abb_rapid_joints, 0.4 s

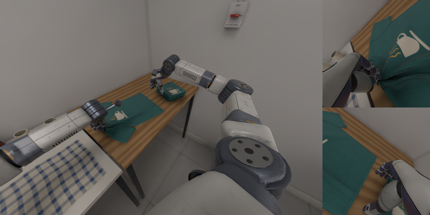R joints 74 70 -62 89 75 -66 15, 608 -452 147, 0 0 -100, 100 4 0, 83, tips 15 -2 125, 21 96 125, 4 97 125, -12 96 122, -28 98 105. L joints 83 5 -90 79 46 -81 82, 618 -74 51, 0 0 -100, -100 -7 0, 0, tips 13 -58 117, 21 -54 124, 2 -54 124, -12 -51 122, -28 -53 110. Torso joints 624. Base. Head -41 40. Camera 114 -56 525, 57 -50 -65, -66 -75 0
T_ROB_R: MoveAbsJ [73.7,70.4,-62.3,88.5,75.0,-66.1,15.1], vmax, fine, tool0;
T_ROB_R: g_MoveTo 82.9;
T_ROB_R: Set_thumb [15.2,-1.7,124.7];
T_ROB_R: Set_index [20.9,95.6,125.5];
T_ROB_R: Set_middle [4.1,96.9,125.2];
T_ROB_R: Set_ring [-12.4,96.0,121.6];
T_ROB_R: Set_little [-28.0,98.5,105.2];
T_ROB_L: MoveAbsJ [82.6,5.2,-90.1,79.4,46.4,-81.3,81.6], vmax, fine, tool0;
T_ROB_L: g_MoveTo 0.0;
T_ROB_L: Set_thumb [13.4,-57.7,116.9];
T_ROB_L: Set_index [20.6,-53.8,124.4];
T_ROB_L: Set_middle [2.2,-54.3,123.7];
T_ROB_L: Set_ring [-12.2,-51.4,121.6];
T_ROB_L: Set_little [-27.6,-53.4,109.5];
Set_torso [624.1];
Set_base [0.0,0.0,0.0];
Set_head [-41.4,40.2];

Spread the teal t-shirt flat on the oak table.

T_ROB_R: MoveAbsJ [68.7,70.7,-63.8,90.6,71.5,-60.8,19.6], vmax, fine, tool0;
T_ROB_R: g_MoveTo 68.9;
T_ROB_R: Set_thumb [15.3,5.1,124.7];
T_ROB_R: Set_index [20.9,86.9,125.4];
T_ROB_R: Set_middle [4.1,88.8,125.2];
T_ROB_R: Set_ring [-12.4,87.9,121.6];
T_ROB_R: Set_little [-27.1,89.5,109.2];
T_ROB_L: Set_thumb [20.1,-74.9,105.3];
T_ROB_L: Set_index [19.8,-35.7,115.9];
T_ROB_L: Set_middle [4.3,-46.2,119.7];
T_ROB_L: Set_ring [-12.2,-52.2,121.6];
T_ROB_L: Set_little [-27.5,-53.8,109.5];
Set_base [-0.1,0.2,0.0];
